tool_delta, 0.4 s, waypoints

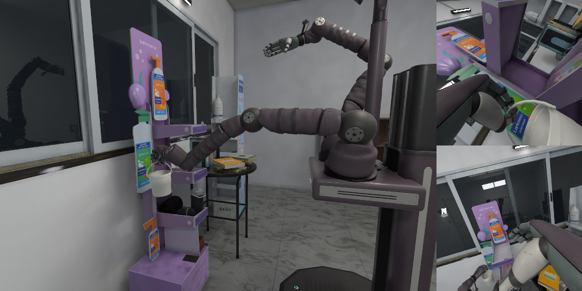R 315 -334 1312, -69 57 -43, -64 -22 74, 114, tips 15 -24 137, 21 109 141, 4 109 141, -13 110 136, -28 111 118. L -320 257 1183, -58 65 48, 11 65 -75, 0, tips 14 -40 138, 21 -47 141, 4 -45 140, -13 -42 136, -27 -45 121. Camera 894, 0 14 99, 100 1 0

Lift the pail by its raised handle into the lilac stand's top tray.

R500500500500500500500 L495490487t502489496i499509496m500502499r500499500l500500500
